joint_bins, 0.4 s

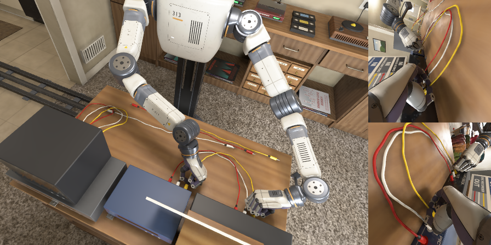R joints 70 -9 -91 56 52 -49 -23, 617 187 822, 51 -24 -83, 8 97 -23, 0, tips 18 38 106, 19 52 108, 6 45 63, -10 43 57, -22 42 51. L joints 47 44 -28 41 104 -80 -130, 640 437 823, 52 -16 -84, 8 99 -14, 0, tips 17 -38 107, 19 -52 108, 7 -44 70, -10 -41 63, -22 -40 57. Torso joints 680. Camera 916 187 1572, -60 -10 -79, -30 95 10

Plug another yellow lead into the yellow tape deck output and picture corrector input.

128 128 128 127 129 128 127 17 128 119 131 127 139 130 128 127 131 128 127 130 129 126 132 129 127 128 126 127 128 127 17 128 133 129 127 119 129 128 128 130 128 128 129 128 129 130 128
